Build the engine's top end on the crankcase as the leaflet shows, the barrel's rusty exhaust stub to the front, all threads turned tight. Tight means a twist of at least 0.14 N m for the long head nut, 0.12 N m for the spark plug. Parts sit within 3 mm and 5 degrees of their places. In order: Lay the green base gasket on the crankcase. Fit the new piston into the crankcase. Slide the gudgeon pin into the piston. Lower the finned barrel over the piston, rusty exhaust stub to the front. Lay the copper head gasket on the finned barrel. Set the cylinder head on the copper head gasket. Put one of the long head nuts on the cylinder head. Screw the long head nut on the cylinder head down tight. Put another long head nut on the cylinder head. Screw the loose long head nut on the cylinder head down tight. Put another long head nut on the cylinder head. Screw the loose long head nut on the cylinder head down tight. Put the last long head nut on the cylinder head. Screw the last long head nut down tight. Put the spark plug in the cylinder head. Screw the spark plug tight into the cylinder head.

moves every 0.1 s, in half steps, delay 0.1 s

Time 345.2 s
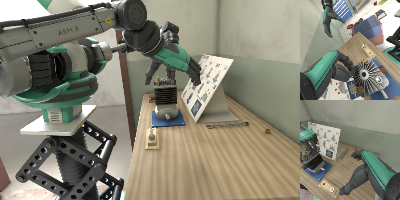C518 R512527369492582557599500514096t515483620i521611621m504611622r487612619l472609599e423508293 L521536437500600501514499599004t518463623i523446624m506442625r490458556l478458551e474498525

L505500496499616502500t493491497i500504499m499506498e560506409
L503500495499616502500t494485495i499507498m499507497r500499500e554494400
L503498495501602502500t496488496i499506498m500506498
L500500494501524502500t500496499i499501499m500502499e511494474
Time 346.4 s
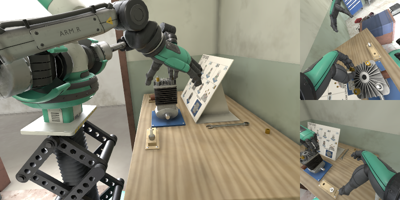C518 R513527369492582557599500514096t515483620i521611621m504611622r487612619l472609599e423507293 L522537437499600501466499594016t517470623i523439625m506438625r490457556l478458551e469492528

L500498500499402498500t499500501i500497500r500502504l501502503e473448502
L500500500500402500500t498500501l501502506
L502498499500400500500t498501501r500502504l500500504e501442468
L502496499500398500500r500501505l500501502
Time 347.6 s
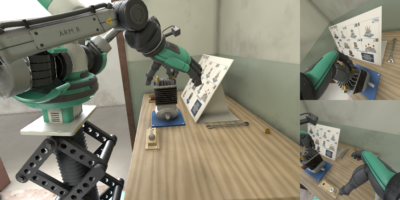C518 R513527369492582557599500514096t515483620i521611621m504611622r487612619l472609599e423508293 L522536437500600499438500422010t515466624i523441625m506441625r490460566l479461559e476467495

L499500502501606502500t504469485i498514494m499515492r500500497l501500497e469514593
L499500504500616500500t503469485i498511495m499516492r500500497
L501500502500616500500i498511495r500500497l501499498e463544605
L502500501500614500500t497473487i498510496r500500497l500500498
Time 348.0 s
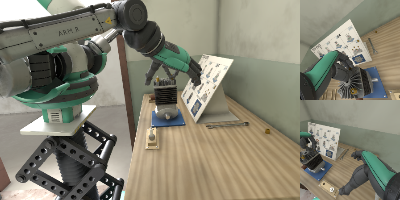C518 R512527369492582557599500514096t515483620i521611621m504611622r487612619l472609599e423508293 L522536437500600500400500494000t522459622i522446623m505444624r490460561l479461556e470472515

L502500501498610501500t494478489m500511494r500500497l500500498e466556581
L502500501498606501500t492482492i499508497m501508496r500500497l500500498
L502500501498602501500t490486494i499506498m501507497l500499498
L504502499498598501500t489488495i499505498m501505497r500499498l500499498
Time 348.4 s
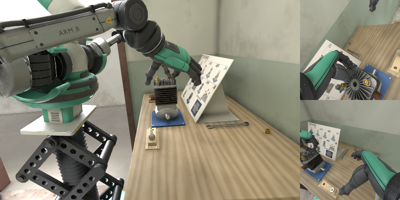C518 R512527369492582557599500514096t515483620i521611621m504611622r487612619l472609599e423508293 L522536437500600501418499558000t522459622i523446623m505444624r491460558l479460553e465481526

L504502499498600501500t489490496i499502499m500505498e525572507
L504502501498604501500t489491496m500504498l500499499
L506502500498610501500t490492496i500499500m500505498r499499499
L508502500498614501500t490491496i500501500l500499499
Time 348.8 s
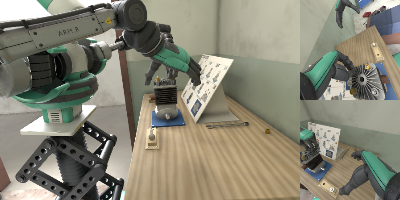C518 R512527369492582557599500514096t515483620i521611621m504611622r487612619l472609599e423508293 L521536437500600501477499597002t519461623i522446623m506442624r491459557l478459551e469494529

L508502498499616502500t490488495i500502499m500507497r499499499
L507502496499618502500t491484493i500504498m500508496r500498499
L507502496497618503500e560510407
L507502494497618503500i499503499e551490399
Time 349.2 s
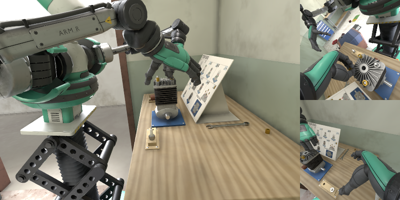C518 R512527369492582557599500514096t515483620i521611621m504611622r487612619l472609599e423508293 L521536438500600500565500576001t518461623i523447622m506442624r490457556l478458551e484501512

L504500493498604501500t494490496i499502499m500506497
L502500491500562500500t498498499i500501500m500502499r500501500
L501500489t500502500i500499500m500501500
Lt499502500i500499500m500499500
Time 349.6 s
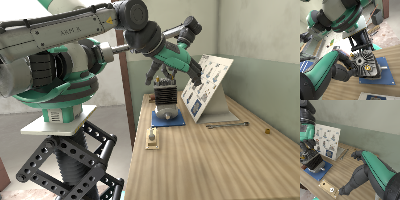C518 R513527369492582557599500514096t515483620i521611621m504611622r487612619l472609599e423507293 L522536438500600500593500538003t520462623i523446623m506442624r490458556l478458551e489499500

L502500493498502501500t498502500i500498500m500498500
Lt498502500i500499499m500497500
Lt498502500i500499499m500497500
hold
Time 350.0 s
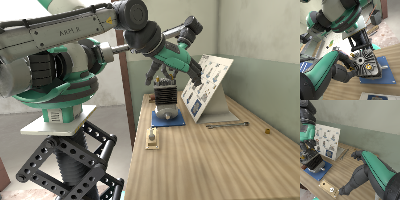C518 R513527369492582557599500514096t515483620i521611621m504611622r487612619l472609599e423507293 L522537437500600500593500537011t519467623i524442623m506439624r490458556l478458551e489499499

hold
Li499501500
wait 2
L498500499500454500500
L498502499500406500500t500499499i500502499e466500581
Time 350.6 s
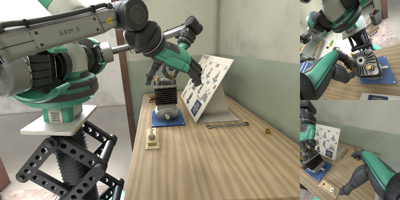C518 R513527369492582557599500514096t515483620i521611621m504611622r487612619l472609599e423507293 L522537437500600500588500547013t518468624i523442623m506438624r490458556l478458551e488500502

L499500502501386502500t500498499
L499498502500384500500e444490592
L500498500500382500500t500498500
L499498498498384501500e435476576
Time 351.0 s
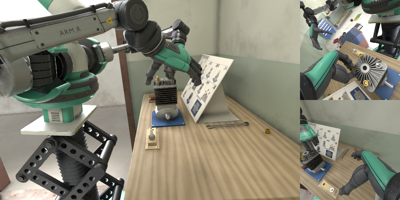C518 R513527369492582557599500514096t515483620i521611621m504611622r487612619l472609599e423508293 L522537437500600501535499594012t518467623i523442623m506438624r490458556l478458551e481499516

L499498498498390499500t501497500
L499498498499396498500e449458538
L499498498499400498500
L499498498498402501500t501497499i500500501e471448507
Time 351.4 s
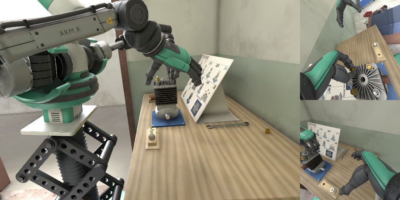C518 R513527369492582557599500514096t515483620i521611621m504611622r487612619l472609599e423508293 L522537437500600501458499591012t518467624i523443622m506438624r490458556l478458551e469493528

L499498498498402501500
L499498498500400500500
L502498499502398499500t501496499
L502498499502392499500e528442433
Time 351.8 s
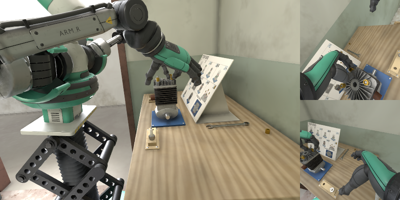C518 R513527369492582557599500514096t515483620i521611621m504611622r487612619l472609599e423508293 L522536437499600499406499533010t519466623i523443623m506438624r490458556l478458551e467480524

L502498499502386499500t497503501i501497502m500501501r500502510l501503509
L502498499502384499500t496504501i501499502m500503501e538446397
L502498499502382501500t497504501i500501502m500504501
L501498502502382501500t499497500i499500500m500501500e536474391
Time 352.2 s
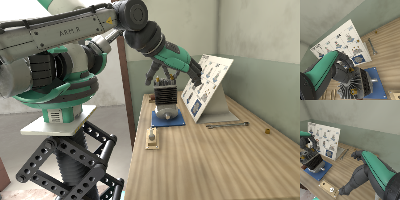C518 R513527369492582557599500514096t515483620i521611621m504611622r487612619l472609599e423508293 L522536437500600498407499463013t516468624i524441625m506440625r490460565l479461559e472471511

L498498501502398501500t501484496i499506498m500506497r500500499l500499499
L498500501502476501500t500496500i500501500m500502500r500500501l500499500
L498500501502562501500t500494498i500504499m500504499r500500499e485506548
L499500502501606502500t502485494i499507497m499510496r500500498l500500498
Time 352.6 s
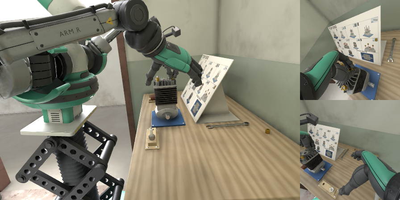C518 R513527368492582557599500514096t515483620i521611621m504611622r487612619l472609599e423508293 L523536436500600499423499437006t516465624i523444625m506442626r490460566l479460559e476469500

L497500503500614500500t502479491i498510496m499512494r500500497e464528603
L499502502500616500500t500482493i498507498m499510495r500500497l501500497
L501500502500616500500t497484494i499505499m500510495r500500497l501499498e460552596
L501502502500610500500t497485494i499504498r500500497l501499498
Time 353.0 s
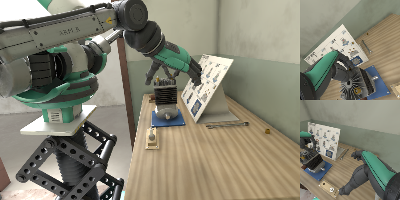C518 R512527369492582557599500514096t515483620i521611621m504611622r487612619l472609599e423508293 L522536436499600500401499515001t519462623i523449624m506443625r490460562l479460556e469476520

L501502504498604501500t496488496i500502499m500508497r500500497l500500498
L503502503498600501500t495490497i500500499m500507497l500500498e485550542
L504502501498598501500t495492497i500499500m500506497r500499497l500500498
L504502501498600501500t495493498i500499501m500505498l500499498e522572510
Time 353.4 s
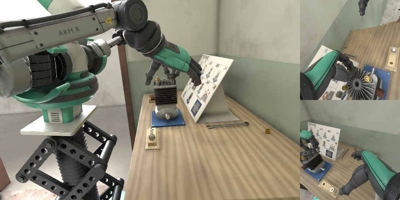C518 R512526369492582557599500514096t515483620i521611621m504611622r487612619l472609599e423507293 L521536437500600501436499577003t518464624i523448623m507443625r490460559l479460553e466487529

L504502501498604501500t495493498i500498501l500499498
L507504502499610502500i500499500r499499499
L506502500499614502500t494494498l500499499
L506502498498616501500t494495498i500501500m499504498r500499499
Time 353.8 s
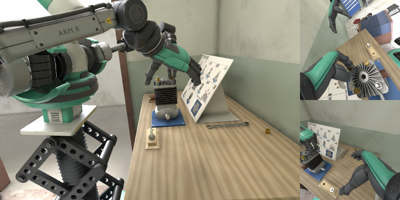C518 R512527369492582557599500514096t515483620i521611621m504611622r487612619l472609599e423508293 L521536437500600501508499600005t518464624i523445624m507443625r490458557l478459551e475499524

L505502496498618501500r500499499
L505504496499618502500t494494498r500498499e558504408
L503502495499618502500
L501500496501604502500t497496498m500502499r500499500e540490409
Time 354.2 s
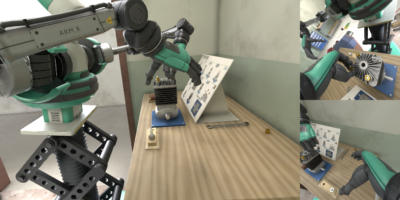C518 R513527369492582557599500514096t515483620i521611621m504611622r487612619l472609599e423508293 L522537438501600500573500569006t516465624i524444625m506443625r490457556l478458551e484501512

L501500496501562502500t500499500i500501500m500501500r500501500
Lt502501500i500499500m500499500
Lt501501500i500499500r500501500
Lt501502500i499499500m500498500
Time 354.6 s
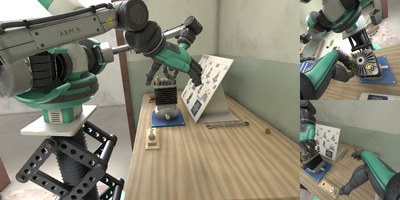C518 R513527369492582557599500514096t515483620i521611621m504611622r487612619l472609599e423508293 L522537437500600499593500537008t516466624i524443626m506442625r490458556l478458551e489500500

Lt500503500i500498500m500497500
Lt500505500i500493499m500495500r500501502l500501501
Lt499503500i500492499m500495500r500503503l500500503
Li500495500r500501506l500501503
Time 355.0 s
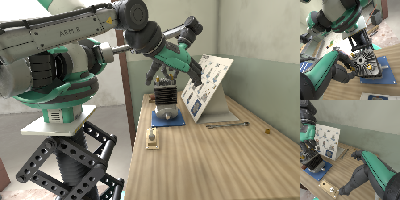C518 R513527369492582557599500514096t515483620i521611621m504611622r487612619l472609599e423508293 L522537437500600500593500537018t516471624i524437625m506437625r490459558l478459552e489500499

L498500501t499500500l501502506
Lr500501503
Li500501500r500500502l500500503
Lr500500502l500500502
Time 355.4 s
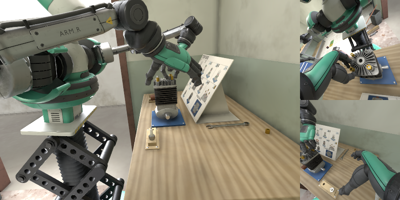C518 R513527369492582557599500514096t515483620i521611621m504611622r487612619l472609599e423508293 L522537437500600500593500537020t515471624i524436625m506436625r490460564l478460558e489500500

Lr500499503
Lr500500502
Lr500500502
hold
L500500500500486500500
L500500500500444500500
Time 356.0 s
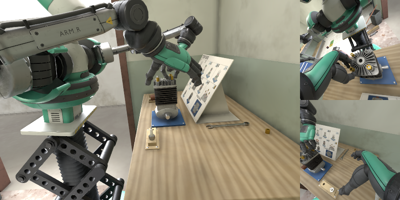C518 R513527369492582557599500514096t515483620i521611621m504611622r487612619l472609599e423508293 L522537437500600500593500538020t515471624i524436625m506436625r490460566l478461559e489500500

L500500500500406500500e465500579
L499500502500388500500
L499498502500384500500e443488590
L498498501500384500500
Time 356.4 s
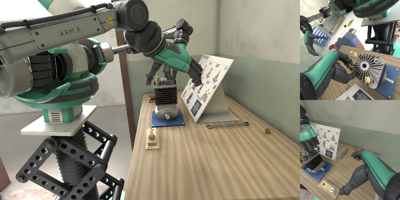C518 R513527369492582557599500514096t515483620i521611621m504611622r487612619l472609599e423508293 L522537437500600501550499587020t515471624i524436625m506436625r490460566l478461559e483500513

L499498498498384501500e434476574
L499498498498388499500
L500496500499394498500e452454533
L500498500499398498500
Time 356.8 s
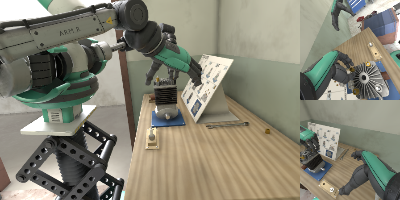C518 R513527369492582557599500514096t515483620i521611621m504611622r487612619l472609599e423508293 L522537437499600501462499592020t515471624i524436625m506436625r490460566l478461559e469493529

L499498498499400498500e477448501
L499498498499402498500
L499496498500402500500
L500498500500398500500e520446448
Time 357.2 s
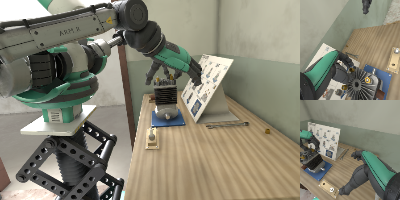C518 R513527369492582557599500514096t515483620i521611621m504611622r487612619l472609599e423508293 L522536437499600500411499545020t515471624i524436625m506436625r490460566l478461559e466483526

L500498500500390500500
L502498499502384499500t500496500i500504500m500504500e539442407
L500498500502384499500i500505500
L500498500502384501500t500496500i500505500m500504500e538462390
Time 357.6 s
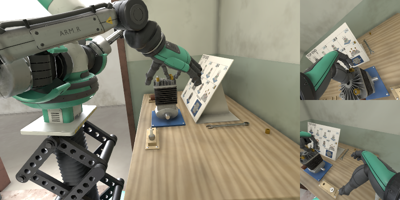C518 R513527369492582557599500514096t515483620i521611621m504611622r487612619l472609599e423508293 L522536437500600499403499477016t516469624i524438625m506438625r490460566l478461559e471474515

L498498499502384501500t499496500i500504500m500504500
L498498499502418501500t500499500i499501500m501500500
L498500499502504501500t501489497i499504498m500504498r500500498l500500499
L500500500501578502500t502482493i498508497m500508496r500500497l501500497e478506561
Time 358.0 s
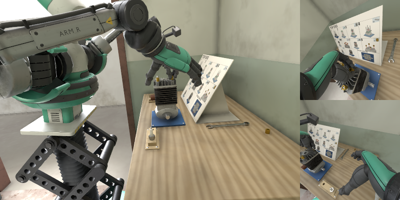C518 R513527369492582557599500514096t515483620i521611621m504611622r487612619l472609599e423508293 L522536437500600499436499423010t515466624i524442625m506440625r490460566l478461559e478469496

L499500502500610500500t501485494i499506497
L499500504500616500500t501482493i499506498m499510496r500500497l501499497e460532604
L501500502500616500500t499480491i499507497m499510495r500500497
L501500502500614500500t498479491i498509497m499510495r500500497l500500498
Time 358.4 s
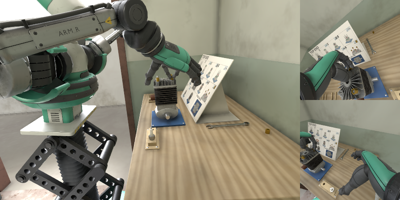C518 R512527369492582557599500514096t515483620i521611621m504611622r487612619l472609599e423508293 L522536436499600500401499490002t519462623i523446623m506443624r490460562l479460556e472473512

L501500504498608501500t497481491i498507497r500500497l500500498e466556575
L503500503498604501500t496480492m500511495l500500498
L505500503498600501500t495482493i499506498m501510496r500499497l500499498
L505500503498598501500t494484494i499505498m501509496l500499498
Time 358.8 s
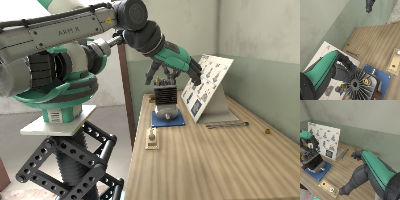C518 R512527369492582557599500514096t515483620i521611621m504611622r487612619l472609599e423508293 L521536437499600501427499569000t520461623i522448623m505444624r491460559l479459553e466487529

L505502503498598501500t493486494i500504498m501507496
L506502500498600501500t492489495i500502499m500506497r499499499l500499499
L506502500498604501500t491493497i500499500m500504498r499499499
L506502498498610501500m500505498e554528450
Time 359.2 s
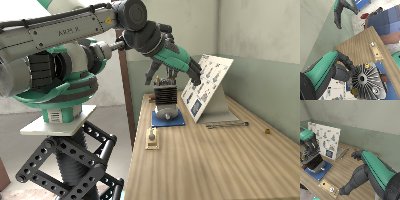C518 R512527369492582557599500514096t515483620i521611621m504611622r487612619l472609599e423508293 L521537437500600501481499598001t519462623i523449623m506443624r490459557l478458551e469494528

L506502498499614502500t491491497i500501500m500506498r500499499
L507502496499616502500t491489496m500507497
L507502494499618502500r500499499e561512404
L504502493498618501500t491490496e555504398
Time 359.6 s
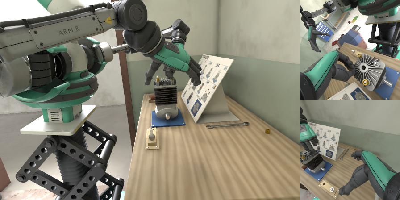C518 R512527369492582557599500514096t515483620i521611621m504611622r487612619l472609599e423507293 L521537438500600500558499581002t518462623i523448623m507442625r490458556l478458551e481499516

L502502493499600502500t495494498m500504498
L502502491499558502500t499499500i499500500m500501500
Lt500501500i500499500m500499500
Lt500501500i500498500m500499500
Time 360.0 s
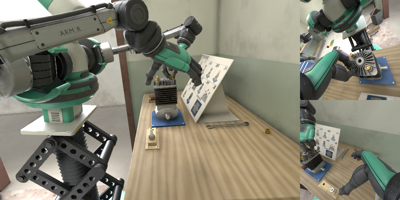C518 R513527369492582557599500514096t515483620i521611621m504611622r487612619l472609599e423508293 L522537438500600499593500537004t519463624i523447624m507441625r490457556l478458551e489500500

Lt499502500i500498500m500498500
Lt499502500i500497500m500497500
Lt499504500i500496500m500496500
Lt499503499i500497499
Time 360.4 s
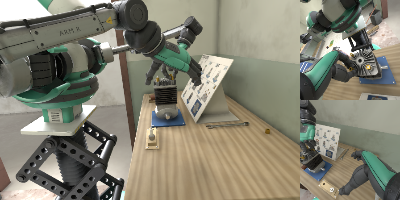C518 R513527369492582557599500514096t515483620i521611621m504611622r487612619l472609599e423508293 L522537437500600500593500537012t519467624i524442624m507438625r490457556l478458551e489500500

Lt499502499
Lt499500499
Lt500499500i500500501r500501501
Lt499500501i500498502r500501502l500500503
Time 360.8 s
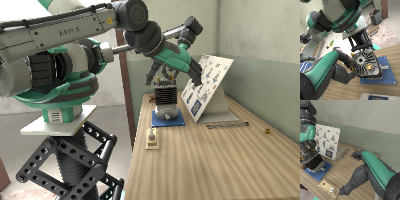C518 R513527369492582557599500514096t515483620i521611621m504611622r487612619l472609599e423508293 L522537437500600499593501537015t518469623i524441623m507436625r490458556l478458551e489500499

Li500498501
Lr500500502l500501501
Lt499501500i500498500r500500502l500500502
Lt498501500m500499500r500503504l501502503
Li500498501r500501506l500501503
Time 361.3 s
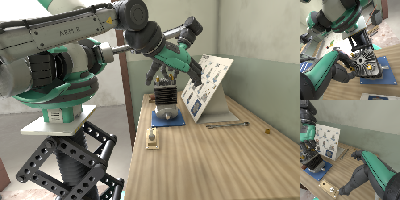C518 R513527369492582557599500514096t515483620i521611621m504611622r487612619l472609599e423508293 L522537437500600499593501537016t517469624i524439624m507436625r490459559l478459554e489500500

L500500500500482500500t499501500
L500500500502440499500i500499500r500499503l500500502e479494550
L501500502502404499500r500500502
L499498502500388500500i500499500e449492595
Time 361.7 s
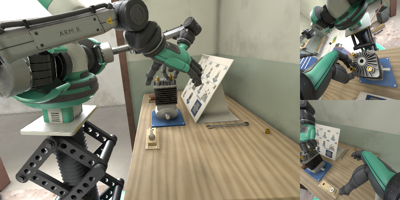C518 R513527369492582557599500514096t515483620i521611621m504611622r487612619l472609599e423508293 L522537437500600501579500561019t515470624i524437625m507436625r490460565l478460558e485500508

L499498502498384501500
L498496501498382499500l501501501e435480584
L499498498499384498500
L499496498499392498500
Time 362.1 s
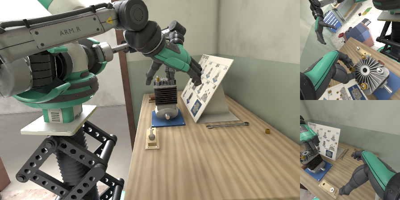C518 R513527369492582557599500514096t515483620i521611621m504611622r487612619l472609599e423508293 L522537437500600501518499598019t515470624i524436625m507436625r490460566l478460558e476497522

L499496498498398501500e453454531
L500498500498400499500
L500498500499402498500
L498498501500402500500e492448481
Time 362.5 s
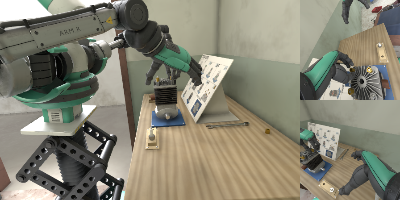C518 R513527369492582557599500514096t515483620i521611621m504611622r487612619l472609599e423508293 L522537437499600500446500584019t515470624i524436625m507436625r490460566l479461559e466489529

L499498498500400500500
L501498498500396500500
L502498499502392499500e530442426
L500498500502386499500t500496500i500504500m500504500
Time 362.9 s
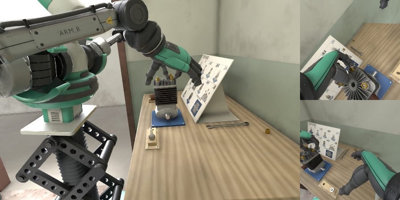C518 R513527369492582557599500514096t515483620i521611621m504611622r487612619l472609599e423508293 L522536437499600499402499518019t515470624i524436625m507436625r490460566l479461559e469475519

L500498500502384499500i500505500e537450395
L499498498502384499500t500496500i500505500m500504500
L500498500502384501500t500499500i499501500m499500500e534478392
L498498501502418501500t501489496i499504498m499504498r500500499l500500499
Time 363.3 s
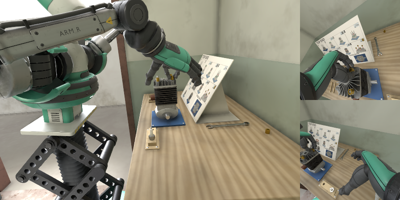C518 R513527369492582557599500514096t515483620i521611621m504611622r487612619l472609599e423508293 L522536437500600499415499448013t515468624i524440625m507439625r490460566l479461559e474469504

L498500501502504501500t502476491i498511496m499511495r500500497l500500497
L498500501501578502500t504466483i497517493m499517492
L499500504500610500500r500500497l501500497e468518595
L499500504500616500500t502471485i498509496m500516492r500500497
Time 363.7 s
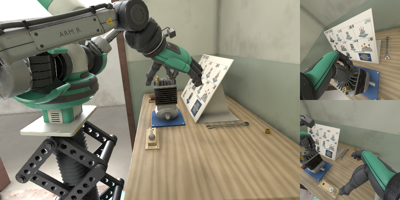C518 R513527368492582557599500514096t515483620i521611621m504611622r487612619l472609599e423508293 L522536436500600499419499441001t517461623i522448623m505442624r490460564l479461557e475469501

L501500504500618500500t497476488i499506498r500500497l501499498
L502500501500616500500t493481491i499506497m501511494r500500497l500499498e462556595
L499502502500610500500t495487494i499509497m499511495r500500497l500500498
L495500504500604500500t493494498i499508497m499506498l500500498
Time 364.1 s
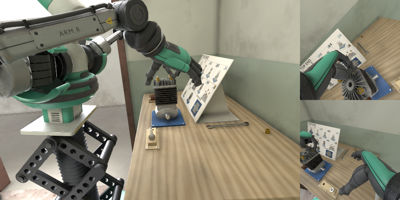C518 R513527369492582557599500514096t515483620i521611621m504611622r487612619l472609599e423508293 L523536436500600500402500520000t524451619i523445624m507446623r490460560l479460554e468477521

L495500506498600501500t493498500i499507498m500503499r500499498l500499498
L497500505498598501500t492501501i499507498m500502500
L499502504498602501500t492504502i499506498m500501500e525574507
L500502506498608501500t492506503i500505499m500500501r499499499l500499499
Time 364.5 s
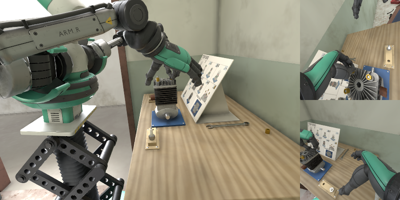C518 R513527368492582557599500514096t515483620i521611621m504611622r487612619l472609599e423508293 L522536436500600500447500585000t524451620i523442626m506447623r491460557l479459551e468492529

L502504508498612501500t491507503i500504499m500498501r499498500l500500501
L504504507498614501500t491508503r500499501l500501502
L506504507498616501500r500500503l501501503
L507504504498618501500t491508503i499503499r500501503l501501503e561514417
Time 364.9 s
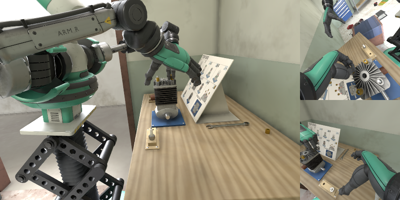C518 R512527369492582557599500514096t515483620i521611621m504611622r487612619l472609599e423507293 L521537437500600500524500597000t524453621i524442626m506445625r490458558l478459553e479501519

L509504502498618501500t491508503r500501503l501501503e559498403
L506504500501618502500r500500503l500501503e551490397
L505502496499594502500t491508502i500502500m501500500r500500502
L505502494499548502500t491511502i500498500m500497500r500500502l500500502
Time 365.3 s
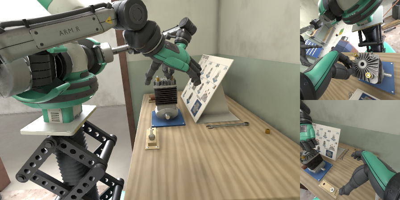C518 R512526369492582557599500514096t515483620i521611621m504611622r487612619l472609599e423508293 L521537438500600500583500556000t524455622i523443626m506443625r490459562l479460556e487500505

L505502494498514501500t491513502i500494500m500494500r500501503l500500502
Lt492510501i500492500m500494500r500501503
L501500496500502500500t494507500r500500502l500500502
Lt498503500m500498500r500500501
